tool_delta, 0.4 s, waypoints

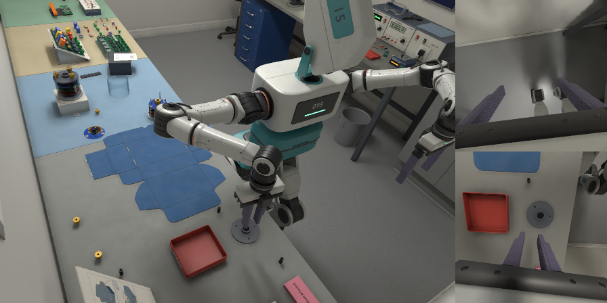R 165 816 581, 0 100 0, 91 0 41, 30. L 700 713 742, 0 100 0, -86 0 -51, 128. Base. Camera 948, 8 68 73, 99 -11 0

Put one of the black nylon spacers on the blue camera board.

R564491479500500490495
